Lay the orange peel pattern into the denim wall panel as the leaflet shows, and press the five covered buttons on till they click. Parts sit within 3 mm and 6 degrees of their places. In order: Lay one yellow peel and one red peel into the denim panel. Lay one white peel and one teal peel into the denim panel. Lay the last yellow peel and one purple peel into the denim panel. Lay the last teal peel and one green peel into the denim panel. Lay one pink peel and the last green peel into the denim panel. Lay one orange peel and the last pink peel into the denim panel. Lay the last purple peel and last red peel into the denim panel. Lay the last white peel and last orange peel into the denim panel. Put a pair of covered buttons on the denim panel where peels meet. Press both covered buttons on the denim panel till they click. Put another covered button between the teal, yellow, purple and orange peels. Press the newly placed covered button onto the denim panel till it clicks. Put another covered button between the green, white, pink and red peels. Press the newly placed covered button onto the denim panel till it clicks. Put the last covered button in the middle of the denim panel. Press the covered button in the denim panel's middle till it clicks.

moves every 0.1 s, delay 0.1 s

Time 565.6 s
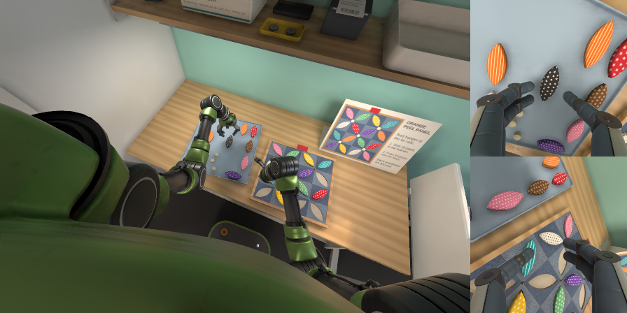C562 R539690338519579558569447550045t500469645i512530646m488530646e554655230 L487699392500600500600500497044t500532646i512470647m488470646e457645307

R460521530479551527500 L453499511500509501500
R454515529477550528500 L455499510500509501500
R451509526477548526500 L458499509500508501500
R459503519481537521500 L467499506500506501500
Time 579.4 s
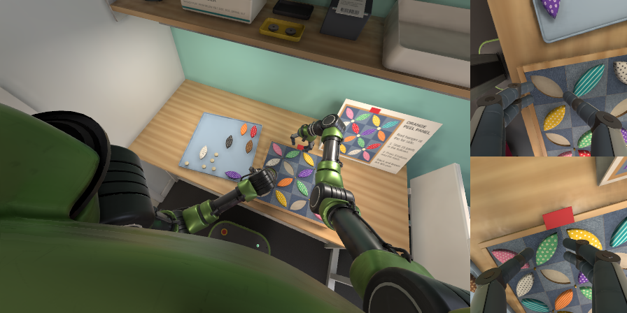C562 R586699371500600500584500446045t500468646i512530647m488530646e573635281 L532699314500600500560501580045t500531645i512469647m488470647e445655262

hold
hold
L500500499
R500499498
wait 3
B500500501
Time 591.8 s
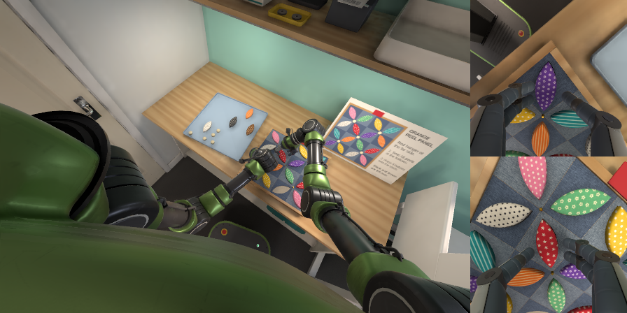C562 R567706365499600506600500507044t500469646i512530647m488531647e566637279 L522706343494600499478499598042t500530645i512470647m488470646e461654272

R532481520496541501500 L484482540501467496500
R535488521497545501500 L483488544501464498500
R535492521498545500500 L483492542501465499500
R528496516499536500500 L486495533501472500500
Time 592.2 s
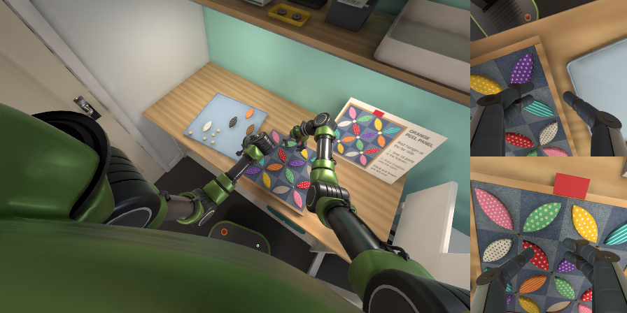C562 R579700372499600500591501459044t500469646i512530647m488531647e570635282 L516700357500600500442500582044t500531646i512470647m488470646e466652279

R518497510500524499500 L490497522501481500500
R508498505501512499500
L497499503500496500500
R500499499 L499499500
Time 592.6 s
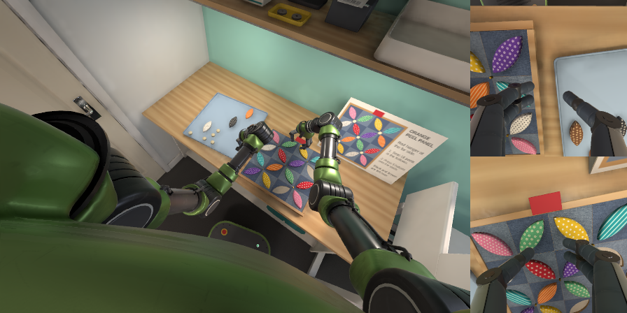C562 R585699376500600500576500435044t500469646i512530647m488531647e572634282 L513699364500600500426500567044t500531646i512470647m488470646e470650286

hold
hold
hold
B505505503
B513513509
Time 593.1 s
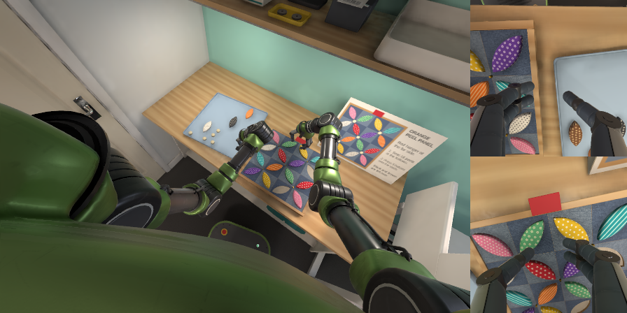C562 R585699376500600500576500435044t500469646i512530647m488531647e572634282 L513699365500600500425500566044t500531646i512470647m488470646e470650287

B522523515
R497501504 B530531520
B537539524
B541544527
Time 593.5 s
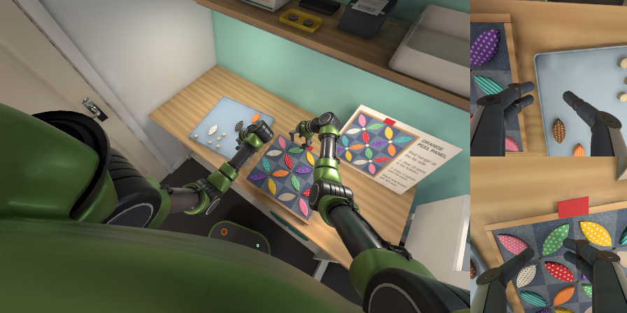C562 R584699377500600501576501435044t500469646i512530647m488531647e571634285 L512699366500600500425500566044t500531646i512470647m488470646e469650290

B543546529
B543546529
B541544528
B537539526
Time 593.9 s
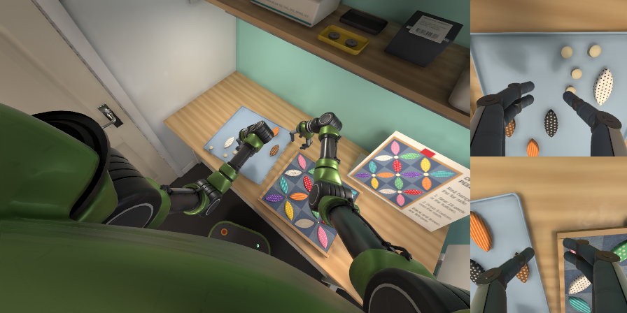C562 R585700376500600500576500435044t500469646i512530647m488531647e572634281 L513699364500600500425500567044t500531646i512470647m488470646e470650286

B531533522
B525526517
B516517511
B507508505
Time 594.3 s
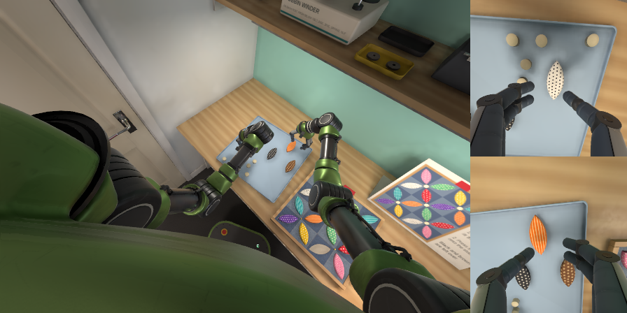C562 R586700375500600500576500435045t500469646i512530647m488531647e573634280 L513699363500600500425501567044t500531646i512470647m488470646e471650285

hold
hold
hold
hold
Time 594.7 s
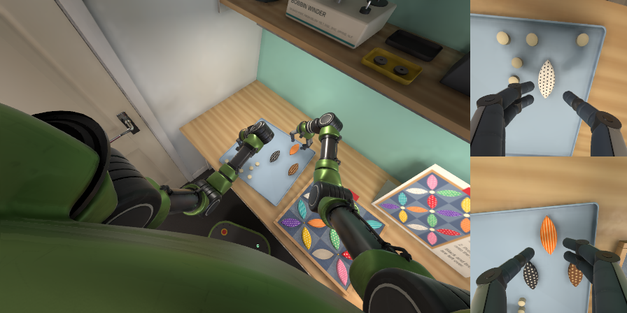C562 R585699376500600500576500435045t500469646i512530647m488531647e572634282 L513699364500600500425500567044t500531646i512470647m488470646e470650287

hold
hold
hold
hold
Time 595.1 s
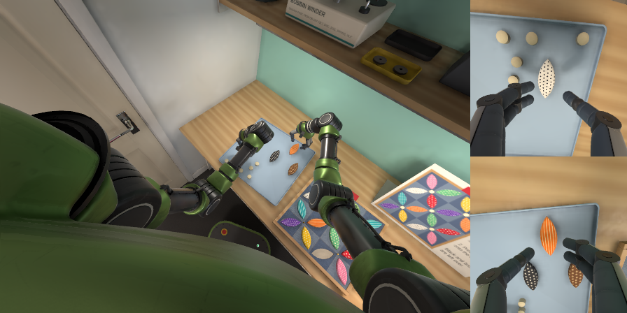C562 R585700376500600500576500435045t500469646i512530647m488531647e572634282 L513699364500600500425500566044t500531646i512470647m488470646e470650287

hold
hold
hold
R500512500 L500512498500499500500
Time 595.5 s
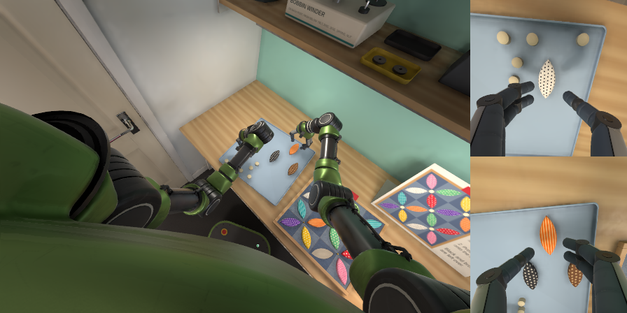C562 R585699376500600500576500435045t500469646i512530647m488531647e572634282 L513699365500600500425500567044t500531646i512470647m488470646e470650287

R500524500 L501525497500498500500
R500533500 L501534496
R500533500 L501534497
R500527499 L500527498
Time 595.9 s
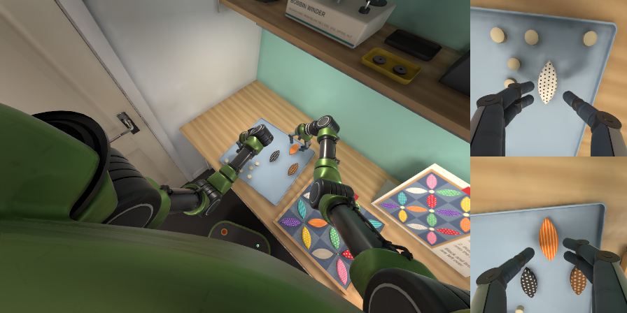C562 R585706376500600500576500435045t500469646i512530647m488531647e573632284 L514706364500600500424500565044t500531646i512470647m488470646e470650287

R499518499 L499519499
R499510498 L499511499
R499505499
L500502499
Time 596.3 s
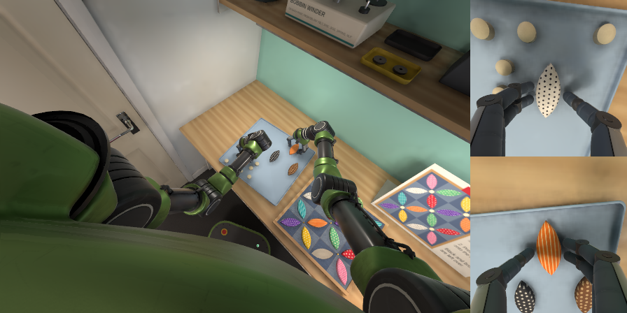C562 R585714376500600500576500435045t500469646i512530647m488531647e574630286 L514714364500600500424500565044t500531646i512470647m488470646e470650287

Rt500499500 L500500499
hold
hold
Rt500505500i500495500m500495500 Lt500494500i500505500m500505500
hold
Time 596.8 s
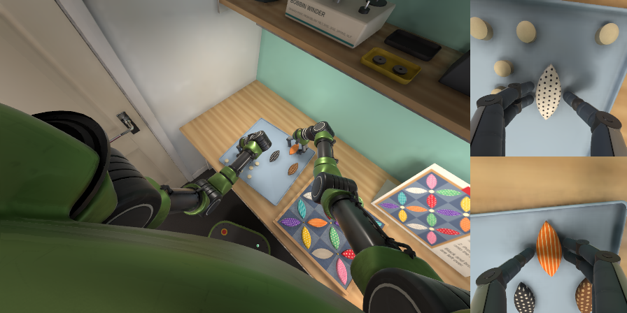C562 R585715377500600500576500435045t500469646i512530647m488531647e574629287 L514715364500600500424500565044t500531646i512470647m488470646e471650287

Rt500506500i500495500m500495500 Li500505500
Rt500502500i500499500m500499500 Lt500497499i500502500
Rt500512496i500492498m500492498 Lt500490497i500507498m500507498
Rt500517494i500488497m500488497 Lt500483495i500512497m500512497
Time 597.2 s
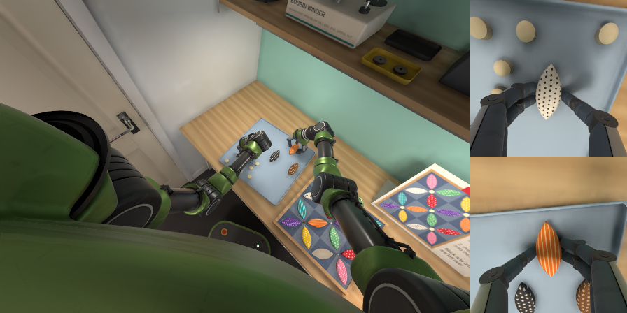C562 R585715377500600500576500435037t500473646i512526647m488526647e574629287 L514715364500600500424500565036t500527646i512474647m488474646e471650287

R500495498t500515495m500489497 L499494499t500483494i500513496m500513496
R500485498m500489497 L499485499
R492474497500493500500 L500475493500503500500t500486496m500512497
R479466493500480500500 L501468481500510500500t500488496
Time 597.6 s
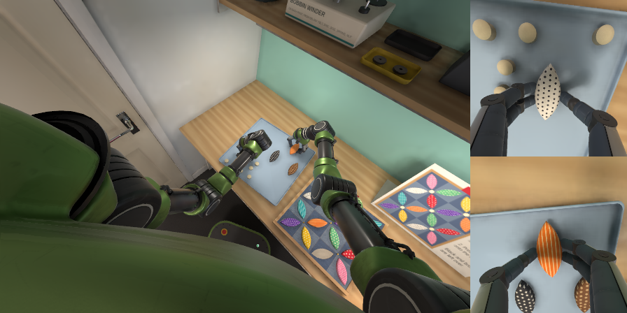C562 R585712376500600500576500435033t500476645i512525646m488526646e573630286 L513712363500600500424500565032t500524645i512474646m488475646e470650287

R464467488500465500500t500512497 L502467467500518500500i500512497
R453472485500453500500 L503472457500524500500m500511497
R447480482499446500500 L503481451500527500500
R444487482499443500500 L504489449500528500500
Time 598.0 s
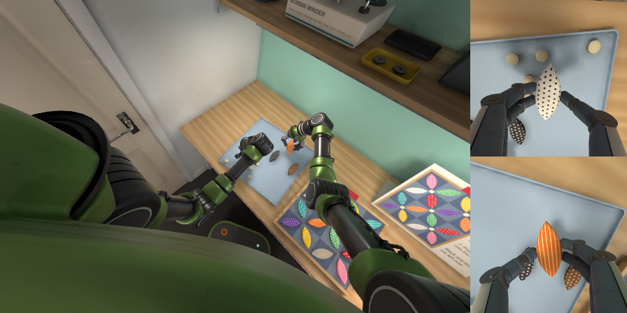C562 R573702373501600501596500473033t500475645i512525646m488525646e570633284 L515701352500600500440500580033t500524645i512475646m488475646e465653279

R450493485499450501500 L503494456500525500500
R463497489499463501500 L502497468500518500500
R478498493499478501500 L501499481499511500500
R490499496t500511497i500490497
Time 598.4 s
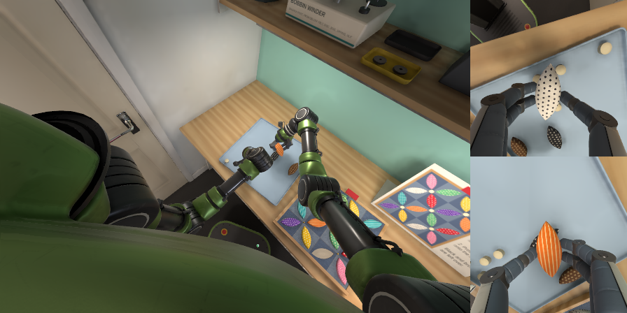C562 R558700368500600500596500528033t500475645i512525646m488525646e564631287 L516699338500600501465499594033t500524645i512475646m488475646e456655268

L501499496
R499499499500499500500
hold
hold
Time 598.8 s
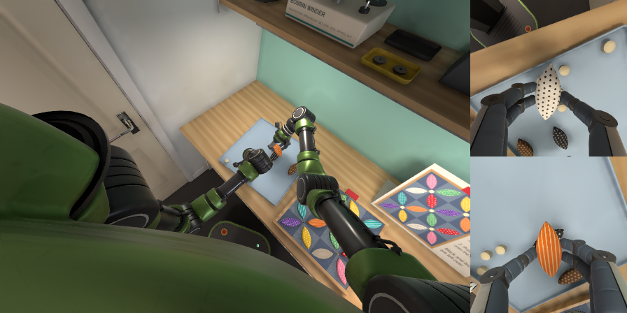C562 R556700367500600500594500533033t500475645i512525646m488525646e562631288 L516699337500600500467500595033t500524645i512475646m488475646e454655267

B499498499
B495492494
B488483488
L502499497 B482474482
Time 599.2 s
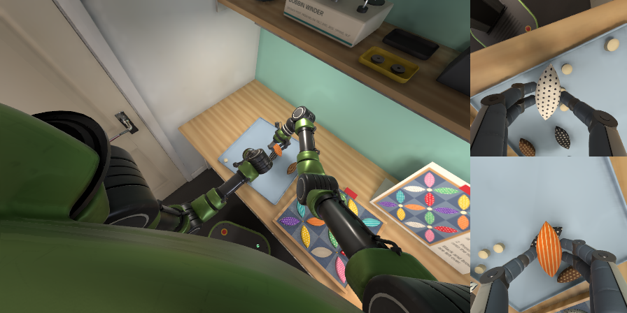C562 R557700367501600500594500533033t500475645i512525646m488525646e562631288 L517700336500600499467501595033t500524645i512475646m488475646e455655266

B477465476
R503498495 B472458471
B467453467
B464449464
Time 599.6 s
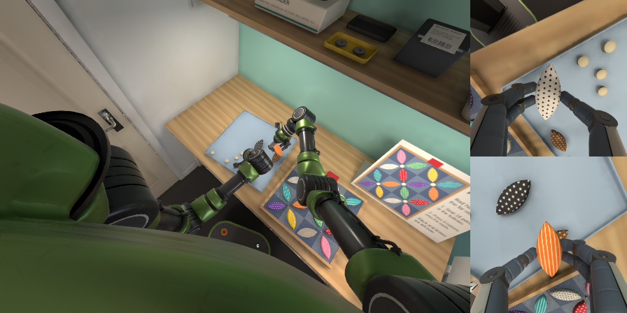C562 R556700367500600500594500533033t500475645i512525646m488525646e560631290 L516699336500600500467500594033t500524645i512475646m488475646e452655268

B462446461
B461445460
B461445461
B463447462
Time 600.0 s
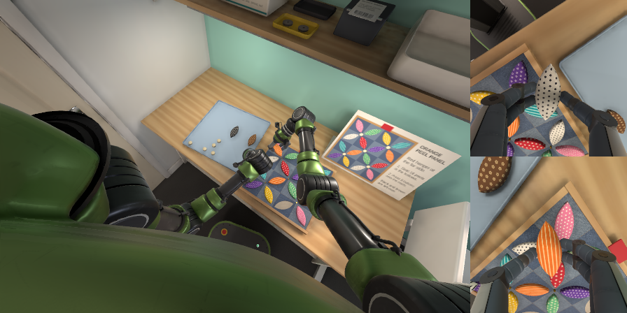C562 R556700367500600500594500533033t500475645i512525646m488525646e559631292 L516699337500600500467500594033t500524645i512475646m488475646e451655269

B465450464
B468454467
B472459471
B477466476
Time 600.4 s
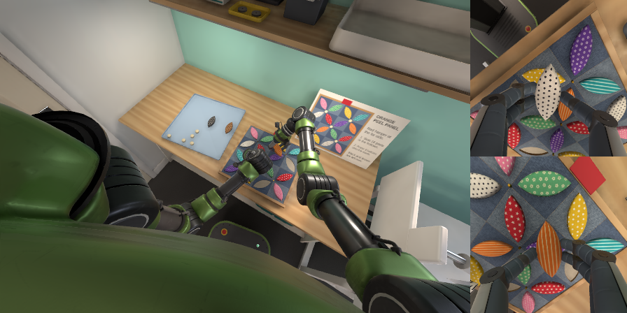C562 R556699368500600500594500533033t500475645i512525646m488525646e559631292 L516699337499600500467500594033t500524645i512475646m488475646e452655270

B483475482
B489484488
L497500502500500499500 B495492494
hold
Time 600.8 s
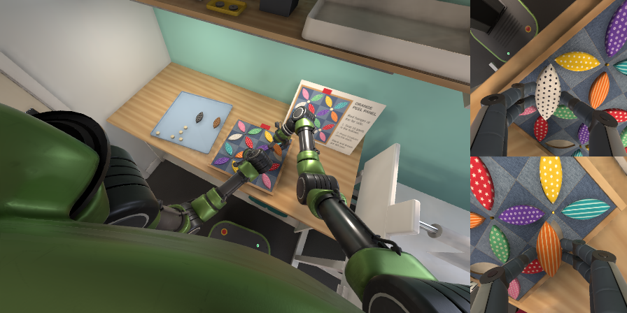C562 R555699368500600500594500533033t500475645i512525646m488525646e560631291 L515699338499600500467500594033t500524645i512475646m488475646e453655269

hold
Lt500488497m500512497
hold
hold
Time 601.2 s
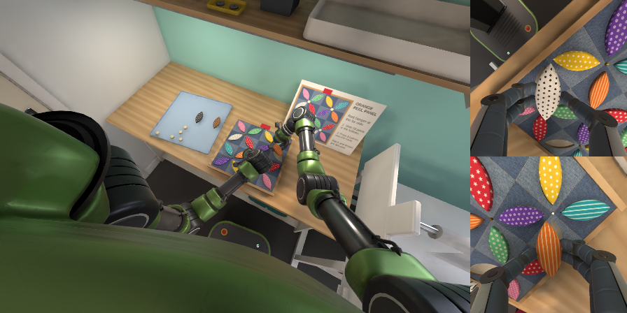C562 R556700367500600500594500533033t500475645i512525646m488525646e563631288 L516699337500600500467500594033t500525645i512475646m488475646e455655267

R507508496505501502500 L507509496499500505500
R511518495509502503500 L512519495497500509500t500488497i500511497m500510497
R512526495509502503500 L513525496497500509500
R508526497506501502500 L509525497498500506500t500489497i500510497
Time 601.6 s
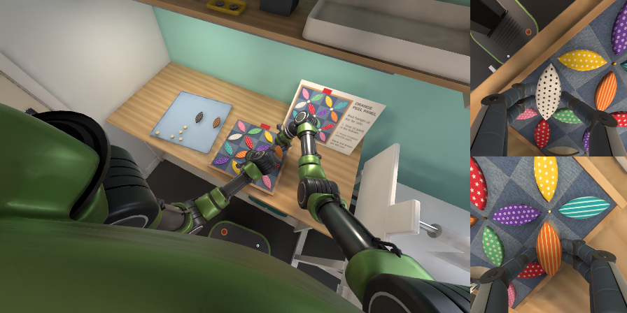C562 R559703367498600506595500532033t500475645i512525646m488525646e563633285 L518703336494600498467500594033t500525645i512475646m488475646e457654269

R503520499503500501500 L504520498
R500514498 L500514499
R499507499 L499508499
L499504499
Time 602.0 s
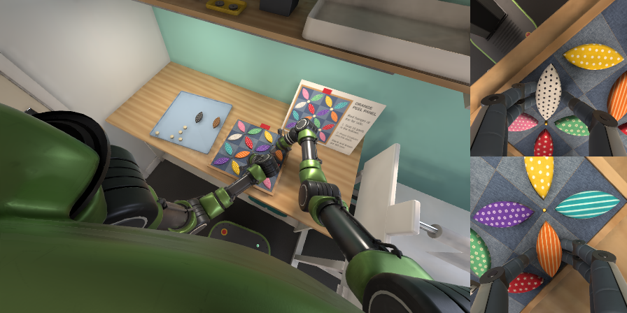C562 R559711366497599510595500532033t500475645i512525646m488525646e564634283 L520710336490599497467500594033t500525645i512475646m488475646e460654271

R500501498 L501502500
R501500496 L503500501
hold
hold
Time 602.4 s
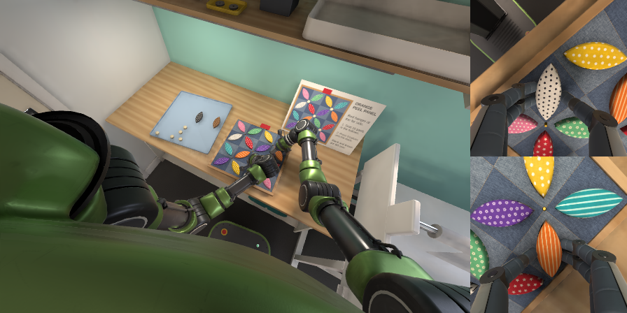C562 R560711366497599510595500532033t500475645i512525646m488525646e564635283 L520711336490599497467500594033t500525645i512475646m488475646e461654271

hold
R498499501 L499499499500501500500
R498499502 L499499500
R498499501
hold
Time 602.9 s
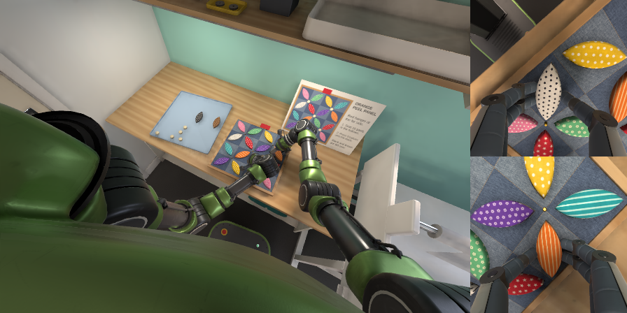C562 R560711366497599510595500531033t500475645i512525646m488525646e564634283 L520711336490599497468500595033t500525645i512475646m488475646e461654271

R500499498
hold
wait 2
R500500499t500508498i500492498m500492498 L500500499t500492498i500507498m500507498
Rt500503499i500497499m500497499 Lt500497499i500503499m500502499
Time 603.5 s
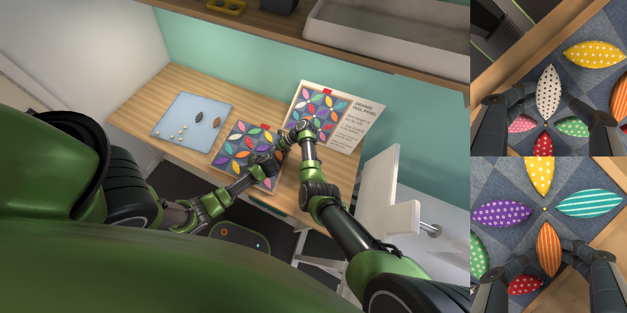C562 R560711366497599510595500532033t500475645i512525646m488525646e564635283 L520711336490599497468500595033t500525645i512475646m488475646e461654271

Rt500499500i500501500m500501500 Lt500501500i500499500m500499500
R499497499t500498500i500502500m500502500 L500498499t500502500i500498500m500498500
R499491499499500499500t500497500i500503500m500503500 L499491499501500498500t500503500i500497500m500497500
R497484498497502499500t500497500i500504500m500504500 L497484501502500497500t500503500i500497500m500497500
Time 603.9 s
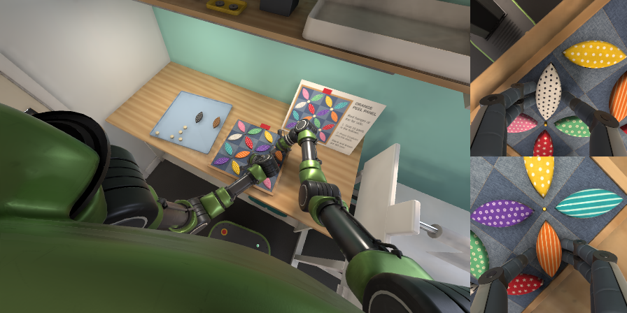C562 R560711366497599510595500532037t500473645i512527646m488527646e564635283 L520711336490599497468500595037t500527645i512473646m488474646e461654271

R489477497495512499500i500503500m500503500 L487477509503497495500t500503500
R478474494493524499500t500498500 L475474519503493494500i500498500m500498500
R467477492494536500500t500498500i500501500 L463477529502489495500t500502500
R459481490495543500500 L455482536502487496500
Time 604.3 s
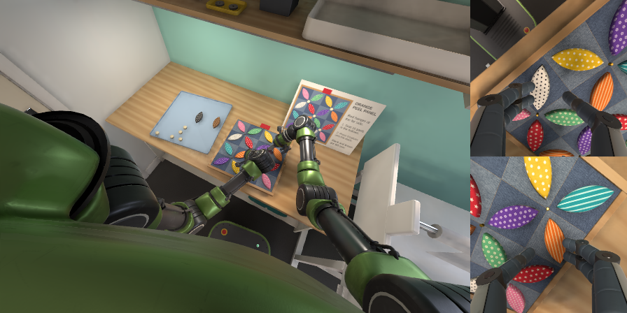C562 R555704365499600504599500514043t500470645i512530646m488530646e562636281 L515703341497600499463499593043t500530645i512471646m488471646e457654270

R456488489497547501500 L452488539501486498500i500499500
R455493489499549501500 L451492540501486499500
R456497488500550501500 L451496541501486500500
R458498489500548501500 L453498539501487500500
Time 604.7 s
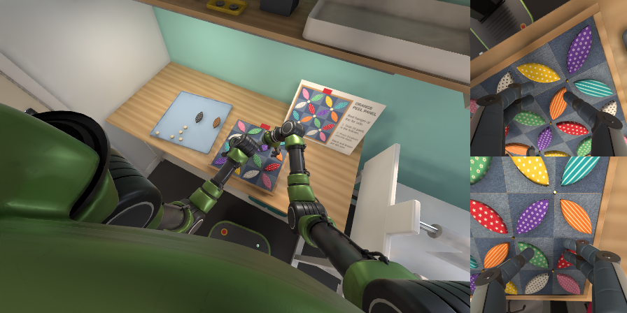C562 R540700362500600500591500458044t500469645i512530646m488530646e556644269 L499699355500600500448500586044t500531645i512470646m488470646e456654271

R466498491500537501500 L463499531501489500500
R477499494501525500500 L475499520501493501500
R488499496501513500500 L487499510
L495499503500499501500
